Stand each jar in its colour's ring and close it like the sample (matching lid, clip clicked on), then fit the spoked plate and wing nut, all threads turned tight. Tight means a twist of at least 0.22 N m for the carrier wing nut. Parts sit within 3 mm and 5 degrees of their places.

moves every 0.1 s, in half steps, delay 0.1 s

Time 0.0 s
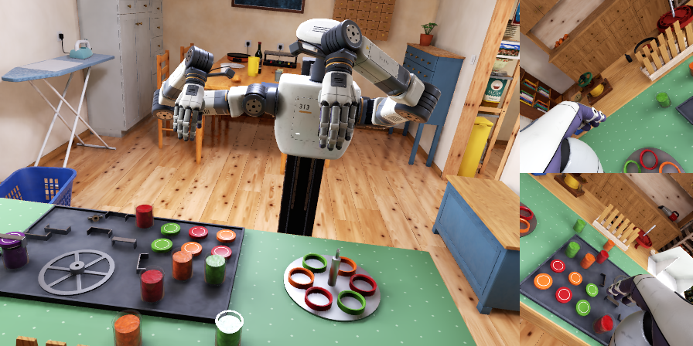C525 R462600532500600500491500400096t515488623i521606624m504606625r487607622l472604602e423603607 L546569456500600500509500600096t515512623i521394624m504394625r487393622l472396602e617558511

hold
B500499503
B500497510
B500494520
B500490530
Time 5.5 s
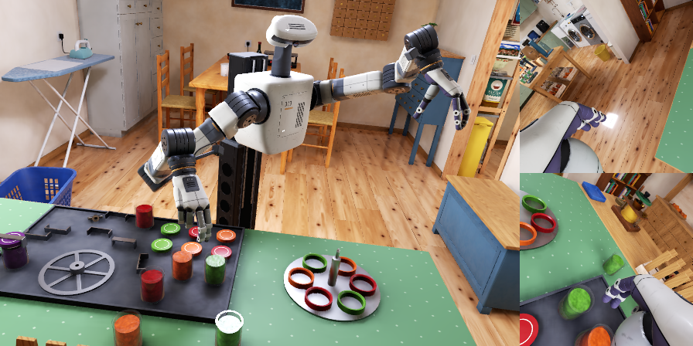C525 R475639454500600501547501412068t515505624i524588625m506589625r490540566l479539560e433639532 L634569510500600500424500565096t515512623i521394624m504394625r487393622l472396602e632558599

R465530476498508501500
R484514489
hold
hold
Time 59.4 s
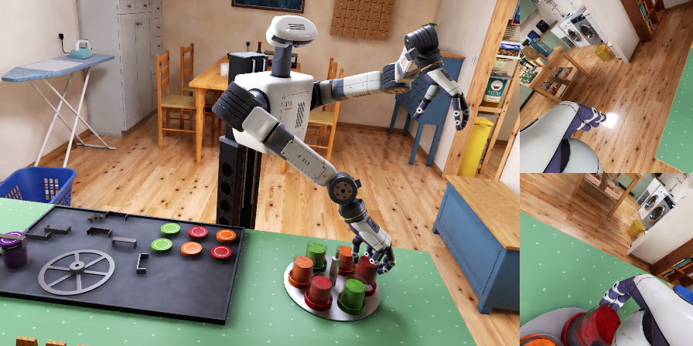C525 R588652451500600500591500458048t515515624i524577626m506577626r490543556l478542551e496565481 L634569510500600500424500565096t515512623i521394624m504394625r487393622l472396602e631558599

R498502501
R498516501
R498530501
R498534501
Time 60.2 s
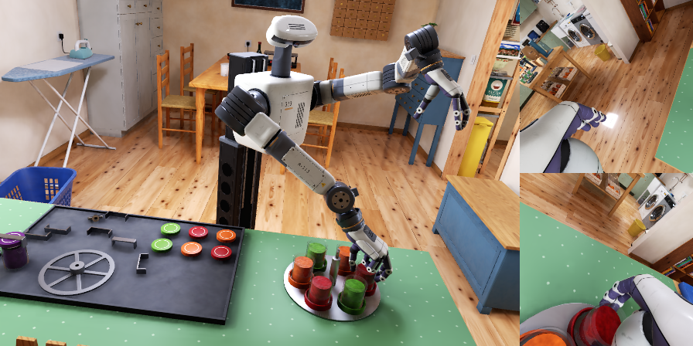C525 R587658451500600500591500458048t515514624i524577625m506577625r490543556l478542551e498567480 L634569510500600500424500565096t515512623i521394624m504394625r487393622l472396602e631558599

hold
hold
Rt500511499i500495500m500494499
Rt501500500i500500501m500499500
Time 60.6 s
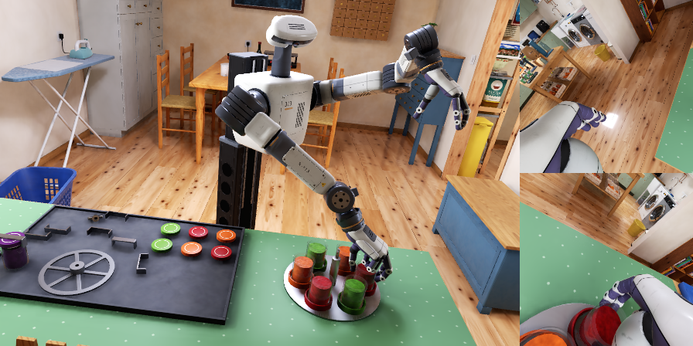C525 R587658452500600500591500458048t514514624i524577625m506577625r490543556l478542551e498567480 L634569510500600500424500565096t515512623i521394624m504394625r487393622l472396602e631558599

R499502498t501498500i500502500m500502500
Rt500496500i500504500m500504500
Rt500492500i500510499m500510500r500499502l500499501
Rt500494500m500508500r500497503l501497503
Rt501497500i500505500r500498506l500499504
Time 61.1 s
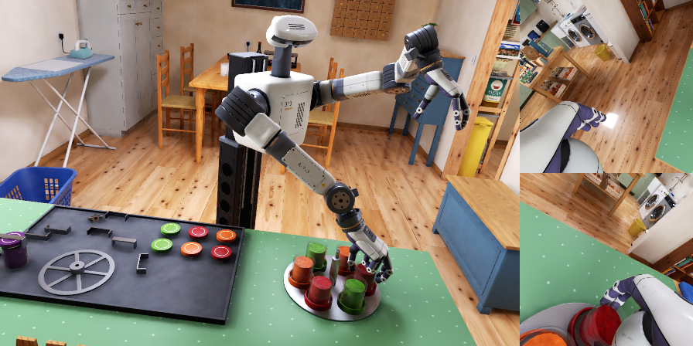C525 R587659451500600500591500458063t514507624i524585626m506585626r490542557l478541552e498567480 L634569510500600500424500565096t515512623i521394624m504394625r487393622l472396602e631558599

Rt501500500m500501500r500499504l500499503
R498484501t500499500i500501500m500501500l500501504
R498458501r500500502
R496428502r500500502l500500502
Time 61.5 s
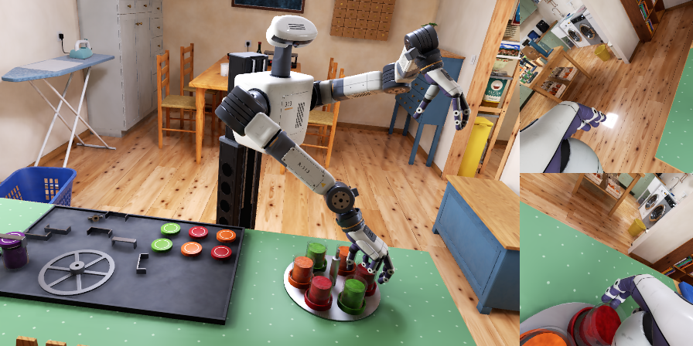C525 R587657451500600500591500458067t515505624i524588626m506588626r490540562l478540556e496566481 L634570510500600500424500565096t515512623i521394624m504394625r487393622l472396602e631558599

R492406501r500500502l500500501
R470404507r500500502
R440420513502502499500r500500502l501500501
R413450517502504499500r500500502
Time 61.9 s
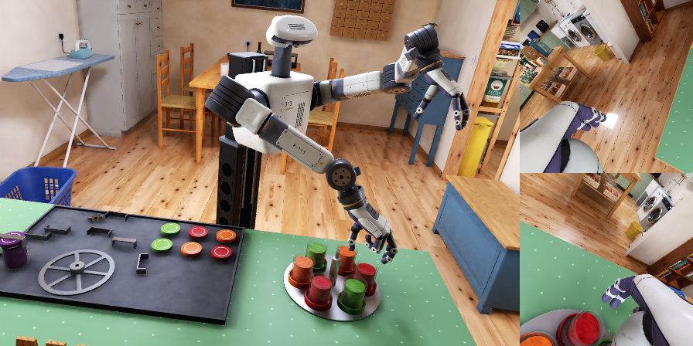C525 R585641452500600500591500458068t515505624i524588625m506588626r490540564l478540558e489561482 L634569510500600500424500565096t515512623i521394624m504394625r487393622l472396602e631558599

R395482520500506500500l500499501e384526519
R392506522
R390516523501504502500l500499501
R390518523501504502500
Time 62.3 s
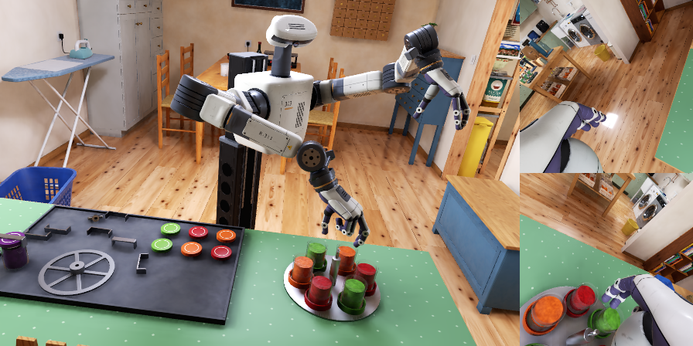C525 R562635456501600500589499455068t515505624i524588625m506588626r490540566l478539559e459569488 L634569510500600500424500565096t515512623i521394624m504394625r487393622l472396602e632558599

R392518524501506502500
R395518525
R394518523502504499500e426688575
R392518522502504499500
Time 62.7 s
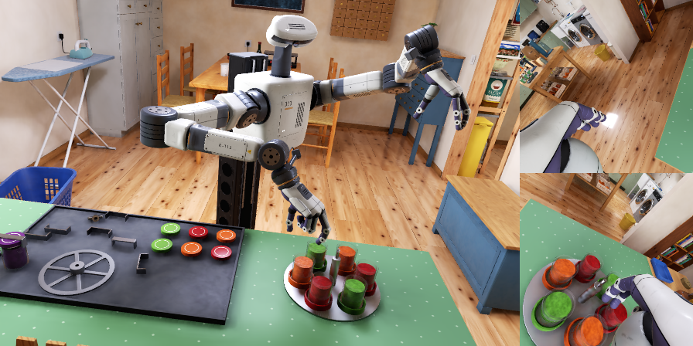C525 R543638460501600500588499452068t515505624i524588625m506588626r490540566l478539560e442592496 L634569510500600500424500565096t515512623i521394624m504394625r487393622l472396602e632558599

R385520523501506502500
R385518523
R385518523500504504500
R385518523502506504500e473556595
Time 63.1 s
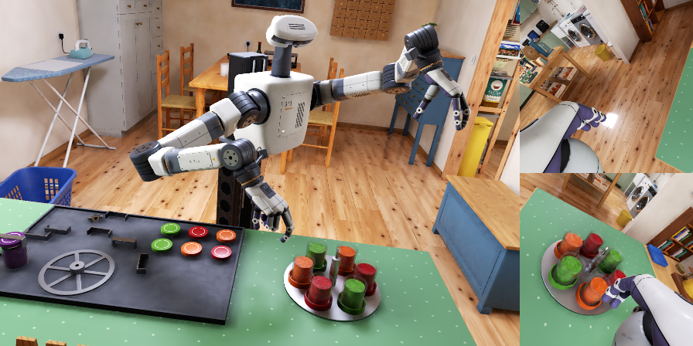C525 R521642465502600500586498449068t515505624i524588625m506588626r490540566l478539560e432622515 L634569510500600500424500565096t515512623i521394624m504394625r487393622l472396602e632558599

R387518522501506502500e475544596
R387518522501504502500
R387518522501504502500
R387520522501504502500
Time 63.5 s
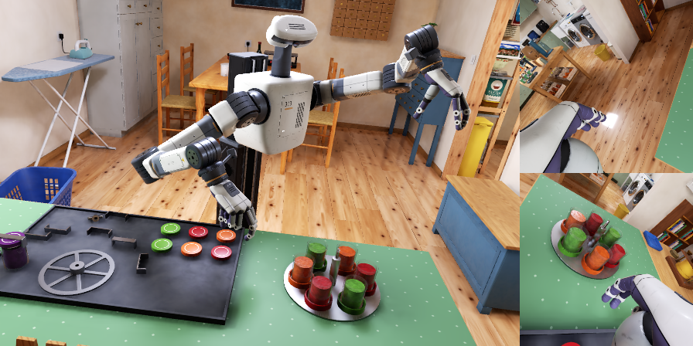C525 R495646470501600500584499446068t515505624i524588625m506588626r490540566l478539560e427635540 L634569510500600500424500565096t515512623i521394624m504394625r487393622l472396602e632558599

R392522522501504502500
R408526519501504502500
R432530515501504502500
R456526509
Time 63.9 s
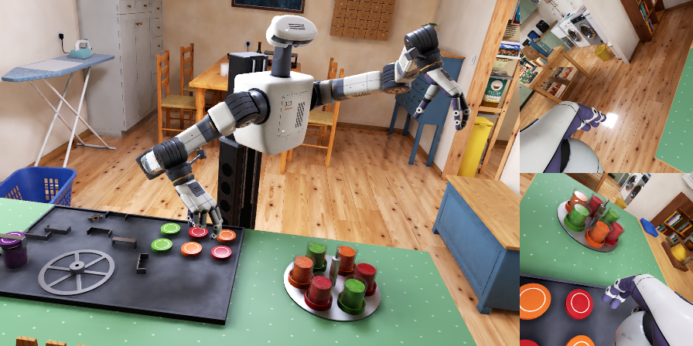C525 R474651474501600500582499443068t515505624i524588625m506588626r490540566l478539560e426639554 L634569510500600500424500565096t515512623i521394624m504394625r487393622l472396602e632558599

R480514504
R496504500
hold
hold
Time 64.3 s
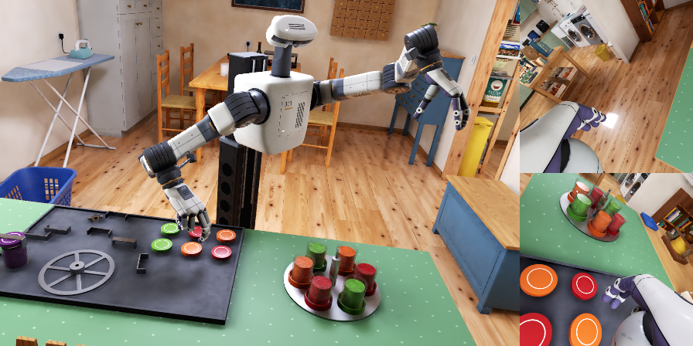C525 R470653475500600500582500443068t515505624i524588625m506588626r490540566l478539560e426639556 L634569510500600500424500565096t515512623i521394624m504394625r487393622l472396602e632558599

R500518500
R500536500
R500550500
R500554500t500506500i500494500m500494500
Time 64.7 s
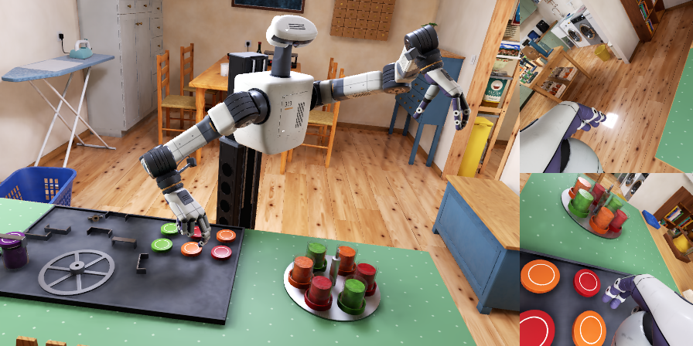C525 R470660475500600501582500443068t515505624i524588625m506588626r490540566l478539560e427641558 L634569510500600500424500565096t515512623i521394624m504394625r487393622l472396602e631558599

R500546500498502501500t500512500i500488500m500488500
R500536500t500512500i500488500m500488500
R500520500t500509500i500495500m500494500
Rt501503500i499499500m500498499
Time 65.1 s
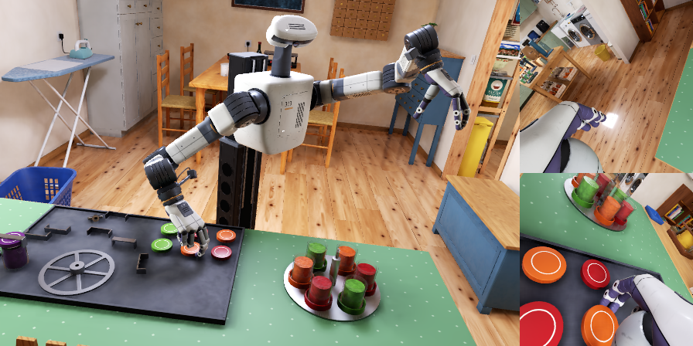C525 R470667475500600500582500442052t514512625i525579626m506579626r490540566l478539560e429643561 L634569510500600500424500565096t515512623i521394624m504394625r487393622l472396602e631558599

Rt501512499i499495499m500494498r500500498l501500498
Rt502520497i499490499m500490497r500500497
Rt502522496i499489498m500489497r500500497l501500497
Rt502523496i498488498m500488497r500500497
Rt502522496r500500497l501500497
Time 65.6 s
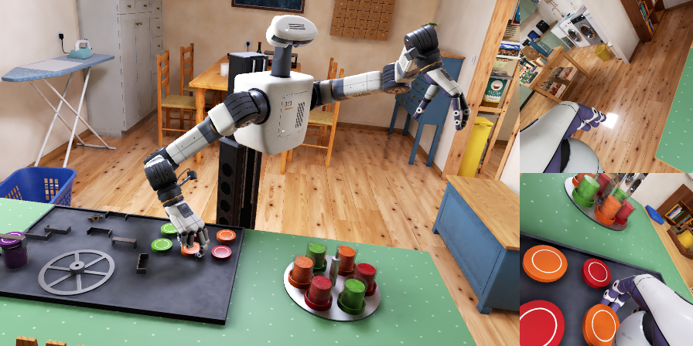C525 R470667475500600500582500442050t515514624i524579625m506579625r490540563l479539557e429643561 L634569510500600500424500565096t515512623i521394624m504394625r487393622l472396602e632558599

R505488498r500500497
R515462495502498499500r500500497l500500498
R541444488500496500500r500500497l500500498
R572442479500496500500
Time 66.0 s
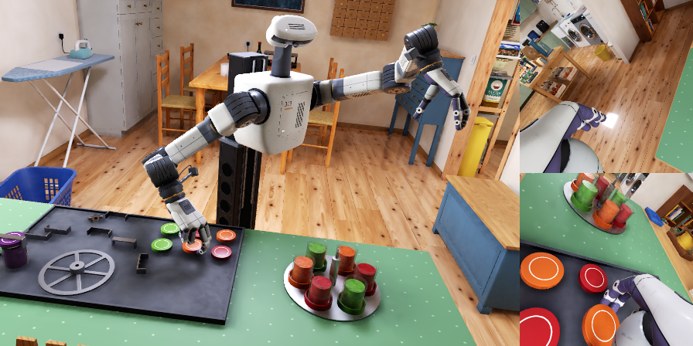C525 R472662474500600500582500443050t515513624i524579625m506579625r491540559l479539554e428642559 L634569510500600500424500565096t515512623i521394624m504394625r487393622l472396602e632558599

R597452472500494500500r500501498l500501498
R608466467500492500500
R610474466500492500500
R612476467499492498500r499501499l500501499
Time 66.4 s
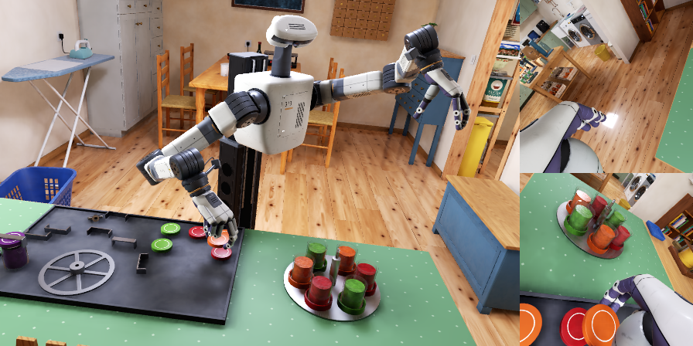C525 R492654469499600500585500447050t515513624i524579625m506579625r491541557l479540552e429639543 L634569510500600500424500565096t515512623i521394624m504394625r487393622l472396602e631558599

R612478467499494498500e519460400
R612478467499494498500
R612478466499492498500t501522496r500502499l500501500
R614476467499492498500
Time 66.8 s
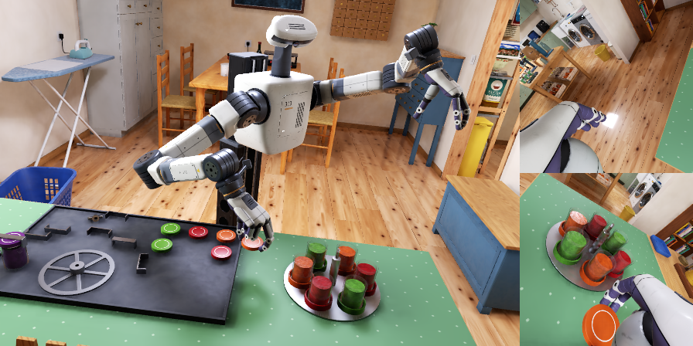C525 R515649462500600500587500451050t515513624i524579625m506578625r490541556l478541551e433631522 L634569510500600500424500565096t515512623i521394624m504394625r487393622l472396602e631558599

R601480470500494500500
R577486477499496498500
R560490482499496498500e520422447
R557492485499496498500e522408451
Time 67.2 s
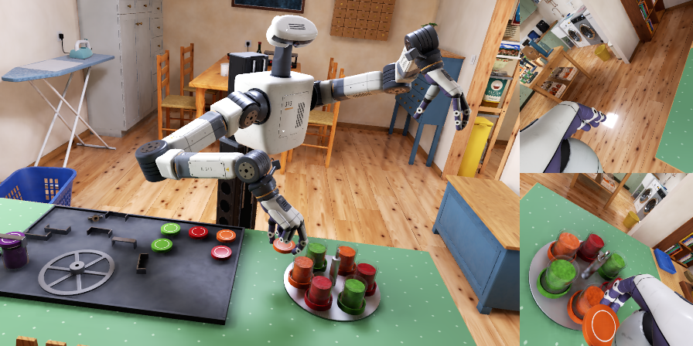C525 R534646457499600500589501455050t515513624i524579625m506578625r490543556l478542551e440615503 L635570510500600500424500565096t515512623i521394624m504394625r487393622l472396602e631558599

R548496485e525418458
R537504486501498497500e525470473
R532510488e529524482
R532510492499498498500
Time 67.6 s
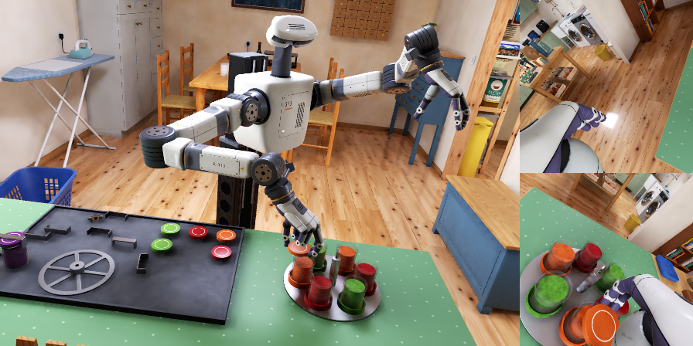C525 R543645454500600500590501456050t515513624i524579625m506578625r490543556l478542551e444601495 L635570510500600500424500565096t515512623i521394624m504394625r487393622l472396602e631558599

R520506496
R508502499
hold
hold
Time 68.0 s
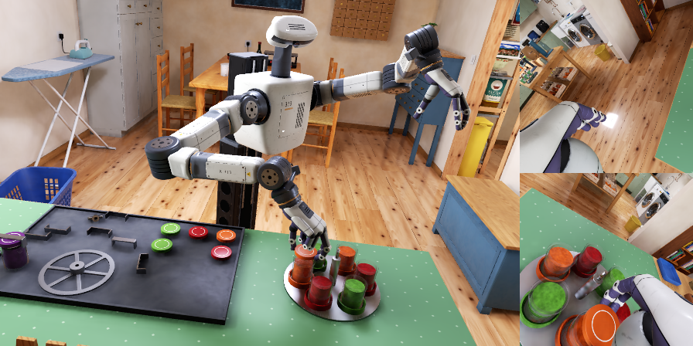C525 R547647453500600500590500457050t515513624i524579625m506578625r490543556l478542551e449608493 L634569510500600500424500565096t515512623i521394624m504394625r487393622l472396602e631558599

R500502500t500522496m501489498
R499512503500498500500
R498522505
R498524505
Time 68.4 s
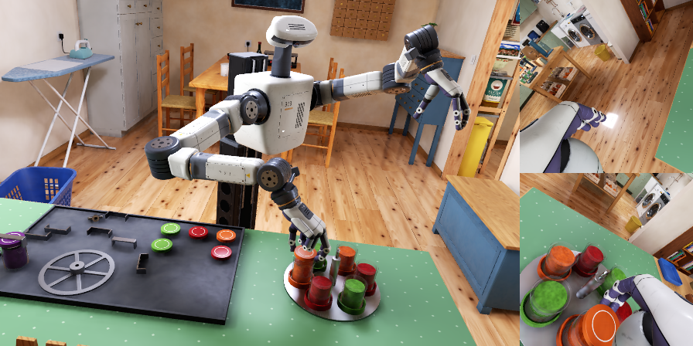C525 R546648453500600500591500458050t514514624i524578625m506579625r490543556l478542551e449608494 L634569510500600500424500565096t515512623i521394624m504394625r487393622l472396602e631558599

R499522503
R500514500
hold
hold
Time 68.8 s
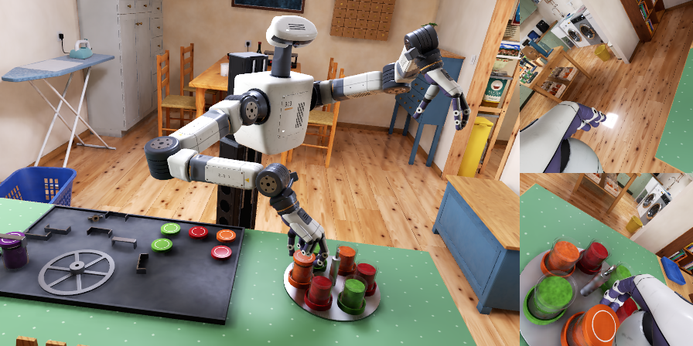C525 R546652454500600500591500458050t514514624i524578625m506579625r490543556l478542551e448608494 L634569510500600500424500565096t515512623i521394624m504394625r487393622l472396602e631558599

R500502500t501517498i499491499m500491498
R500500500t500506500i500497500m500497500
Rt500499500i500501500m500501500
Rt500497500i500503500m500503500
Rt500496500i500505500m500505500
Rt501494500i499508500m500508500r500498504l501498502
Rt501496500i499505500m500505500r500499504l500499503
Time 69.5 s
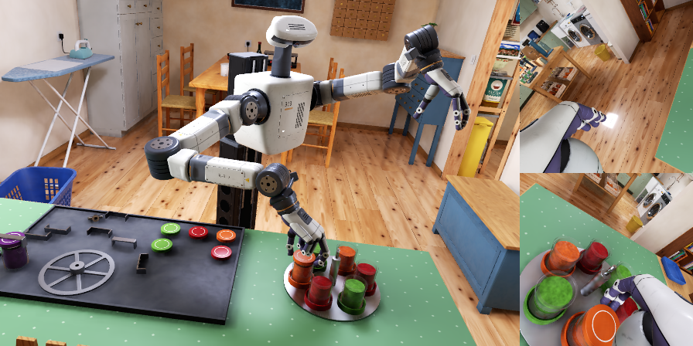C525 R546652454500600500591500458059t514509624i524583625m506583626r490543556l478542551e448608494 L634569510500600500424500565096t515512623i521394624m504394625r487393622l472396602e631558599

Rr500498507l500498505
R500484500t501499500i500502500m500501500l500499504
R498456501r500500503l500500502
R492442501500502500500r500500502l501500502
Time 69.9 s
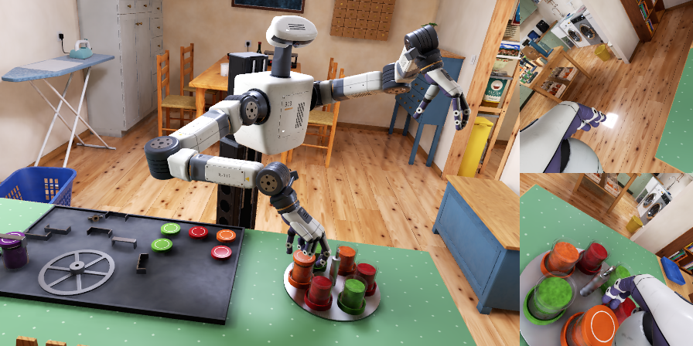C525 R546650454500600500591500458067t515506624i523588625m506588626r490540563l478539557e448608494 L634569510500600500424500565096t515512623i521394624m504394625r487393622l472396602e631558599

R481450506502506499500r500500502
R474460510502508499500l500500502
R474464511500510500500r500500501l500500502e472350515
R474466511500510500500r500500501e485336520
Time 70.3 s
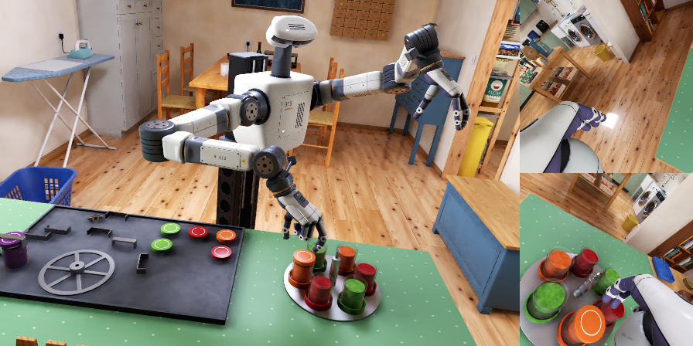C525 R542639455500600500589500454068t515506624i524588625m506588626r490540565l478540559e444596495 L634569510500600500424500565096t515512623i521394624m504394625r487393622l472396602e631558599

R455484518500518500500e487338541
R429504523500526500500e484360557
R410522529500532500500e482388567
R401532533502534499500
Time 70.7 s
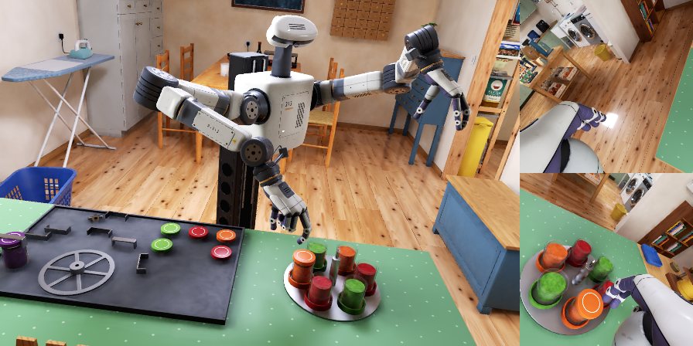C525 R531638459500600500581500442068t515506624i524589625m506588626r490540566l478539560e441564502 L635570510500600500424500565096t515512623i521394624m504394625r487393622l472396602e632558599

R398540537502536499500
R398544537503538501500
R400544536501538502500
R402542535501536502500
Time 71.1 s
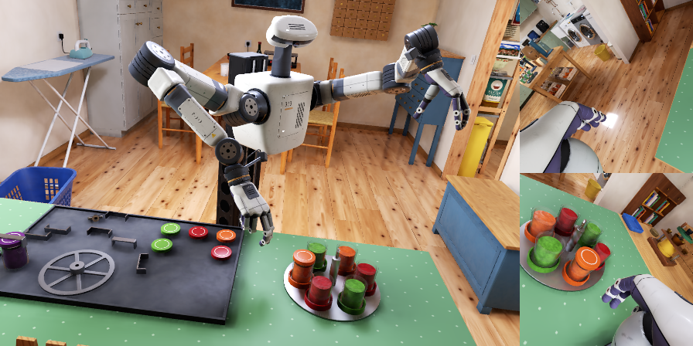C525 R510645466501600500563500423068t515506624i524589625m506588626r490540566l478539560e435551516 L634569510500600500424500565096t515512623i521394624m504394625r487393622l472396602e631558599

R410540534500534500500
R425534527501528502500
R449522518501518502500
R475510509501510502500
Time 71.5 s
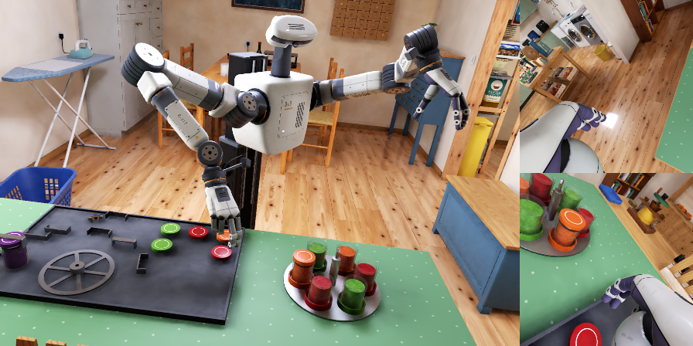C525 R493653472501600500545500411068t515506624i524589625m506588626r490540566l478539560e426554527 L634569510500600500424500565096t515512623i521394624m504394625r487393622l472396602e631558599

R493504503
hold
hold
R500518500
R501536502
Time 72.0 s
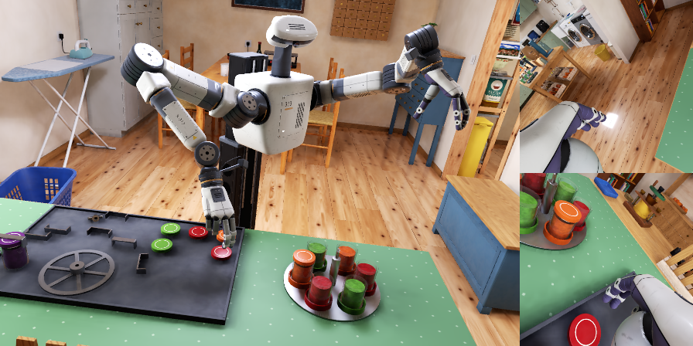C525 R491653473500600500543500409068t515506624i524589625m506588626r490540566l478539560e425554529 L634569510500600500424500565096t515512623i521394624m504394625r487393622l472396602e631558599

R501550502
R500554500t500506500i500494500m500494500
R500548500t500512500i500488500m500488500
R500536500t500512500i500488500m500488500
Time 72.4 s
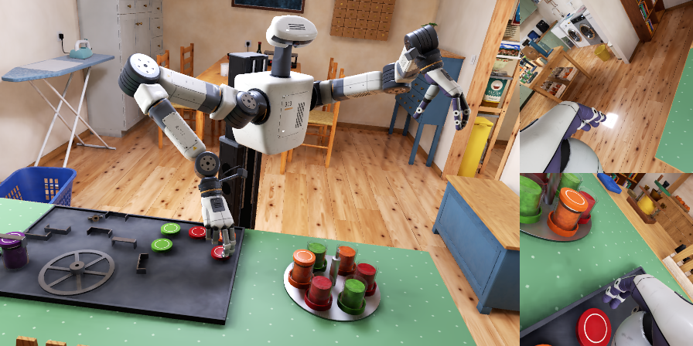C525 R491662473500600500543500410065t515507624i524587625m506587626r490540566l478539560e423562525 L634569510500600500424500565096t515512623i521394624m504394625r487393622l472396602e631558599

R501520502t500502500i500499500m500499500
Rt500509499i500498500m500497499r500500498l500500498
Rt501518497i499494499m500493497r500500497
Rt501520497i499490499m500490497r500500497l501500497
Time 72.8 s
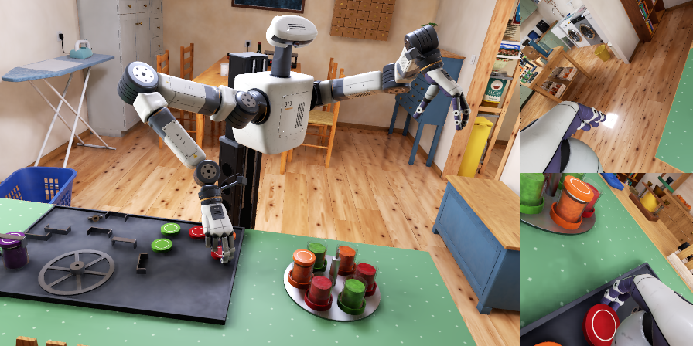C525 R491667473500600500543500410052t515514624i524581625m506581626r490540565l478539559e423566523 L634569510500600500424500565096t515512623i521394624m504394625r487393622l472396602e631558599

Rt501522496i499488498m500487497r500500497
Rr500500497l501501498
Ri499488499r500500497l501500498
R502486499t502522496r500500497l500500498
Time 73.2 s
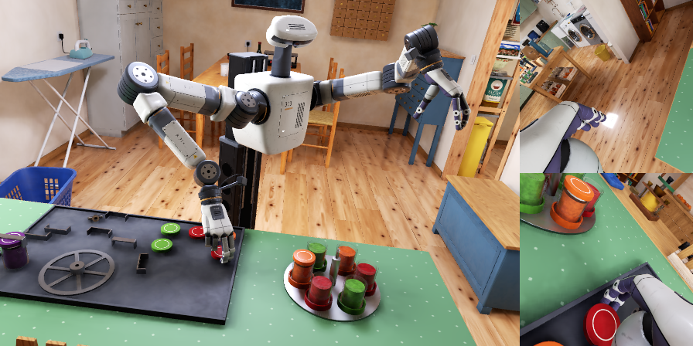C525 R491667473500600500543500410050t515514624i524580625m506580625r490540562l479540556e423566523 L634569510500600500424500565096t515512623i521394624m504394625r487393622l472396602e631558599

R505458498
R524434494500502500500m500488498r500501497l500500498
R552420488500506500500
R577428481501508502500l500501498
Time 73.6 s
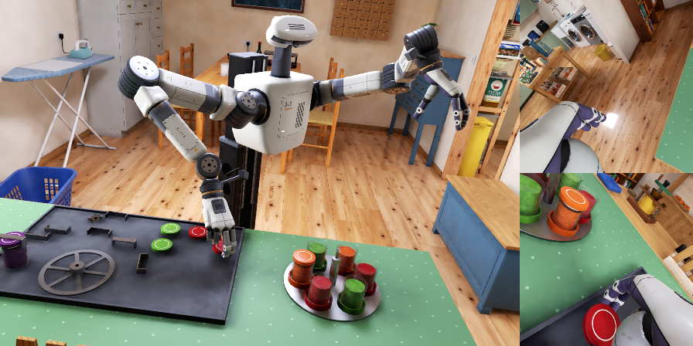C525 R493660473500600500542500409050t515514624i524579625m506580625r490540559l479540554e424561525 L634569510500600500424500565096t515512623i521394624m504394625r487393622l472396602e631558599

R595446477501510502500
R605462475500510500500r499501499l500501499
R609468473499512498500
R611470474499512498500
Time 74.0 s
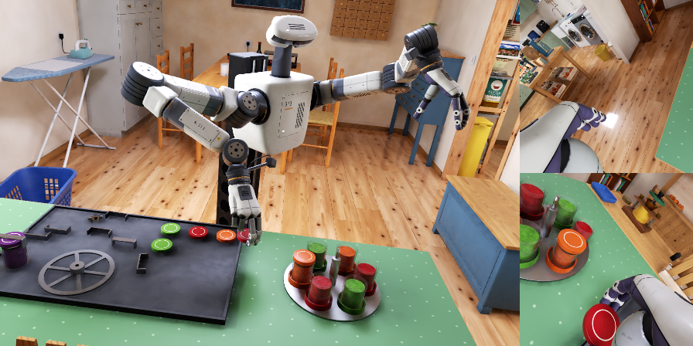C525 R511648469499600501536501407050t515514624i524579625m506580625r490541557l478541552e429567514 L634569510500600500424500565096t515512623i521394624m504394625r487393622l472396602e631558599

R613470474500512500500r500501499l500501499
R610472473500512500500
R609474473498512501500e607616421
R611472474498512501500
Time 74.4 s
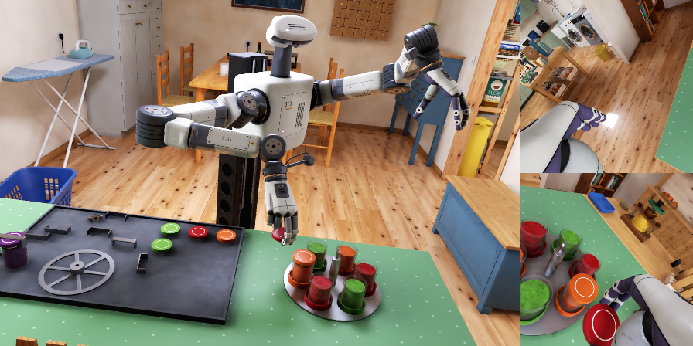C525 R534642463500600501528501404050t515514624i524579625m506580625r490542556l478542551e444590495 L634569510500600500424500565096t515512623i521394624m504394625r487393622l472396602e631558599

R611472474498510501500
R612472476500510500500
R611472474500512500500
R611476474500512500500
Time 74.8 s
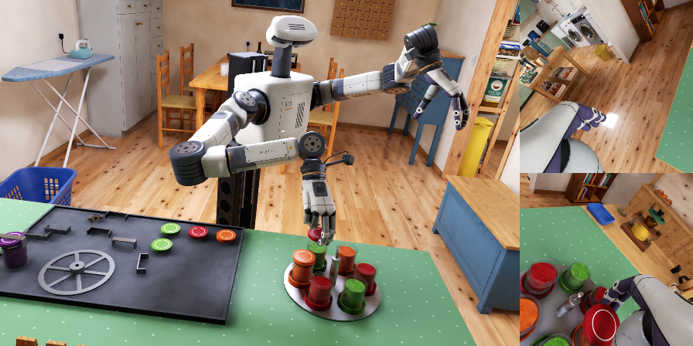C525 R557636458500600501520501402050t515514624i524579625m506580625r490543556l478542551e470607483 L634569510500600500424500565096t515512623i521394624m504394625r487393622l472396602e631558599

R611484474498512501500
R601508477498510501500
R584546482498508501500
R556570488499506498500e546524510
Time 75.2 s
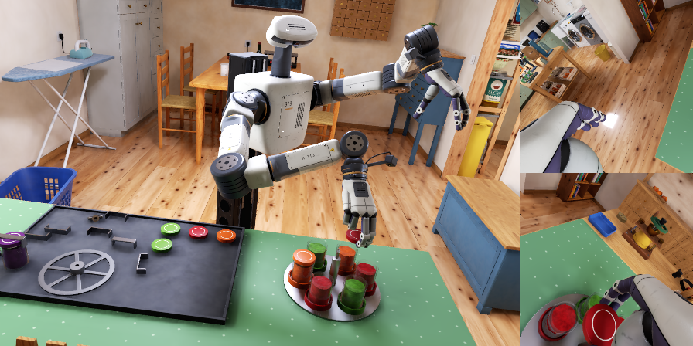C525 R580633453499600501512501401050t515514624i524579625m506580625r490543556l478542551e498612480 L634569510500600500424500565096t515512623i521394624m504394625r487393622l472396602e631558599

R527574492e515522509
R506554495
R500526500
hold
